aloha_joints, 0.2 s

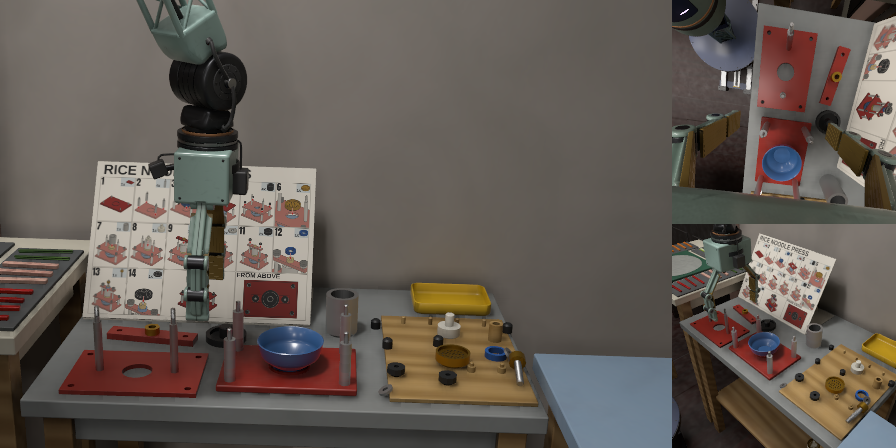R joints -25 23 129 2 29 48, 529 244 900, -2 1 -100, 41 91 0, 158. Torso joints 26. Camera 194 -965 1406, 40 87 -30, 91 -41 3
[-0.443, 0.409, 2.247, 0.040, 0.498, 0.834, 0.90, 0.026]

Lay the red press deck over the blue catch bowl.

[-0.513, 0.372, 2.321, 0.045, 0.458, 0.889, 0.90, 0.026]
